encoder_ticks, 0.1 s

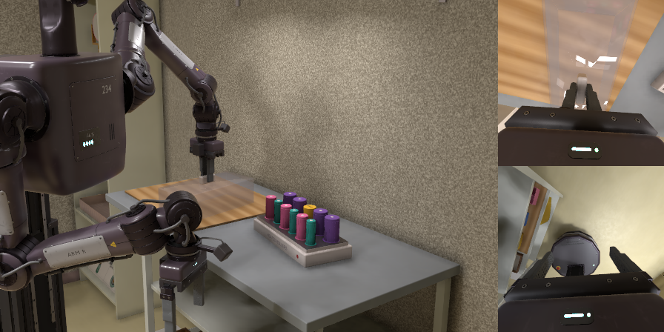R joints -7 -7 -14 117 -22 -113 34, 376 -92 39, 0 0 -100, 0 -100 0, 110. L joints 36 137 -88 116 -39 17 145, 107 589 109, 0 0 -100, 92 -40 0, 18. Torso joints 730. Base. Camera 868 -1017 605, -35 90 -25, 93 36 0
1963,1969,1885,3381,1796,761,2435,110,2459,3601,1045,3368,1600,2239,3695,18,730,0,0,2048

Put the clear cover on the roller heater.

1962,1969,1886,3381,1796,761,2434,110,2456,3612,1056,3373,1592,2247,3697,9,730,0,0,2048
